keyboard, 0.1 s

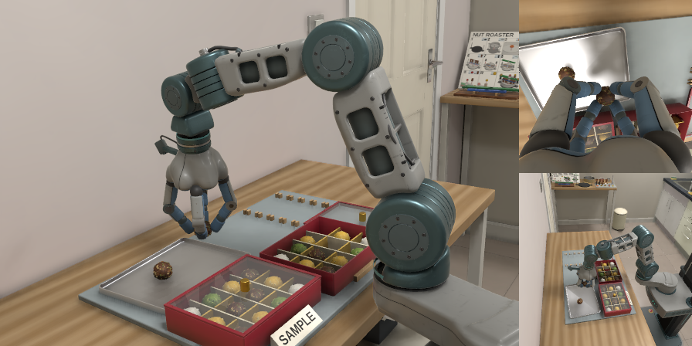R -128 417 1005, -1 99 16, 100 0 3, 28, tips 0 -23 157, 24 0 158, 0 23 157, -23 0 157. Base. Camera 520, -1 30 95, 100 5 0

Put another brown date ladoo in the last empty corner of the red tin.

> d21 w8 x14
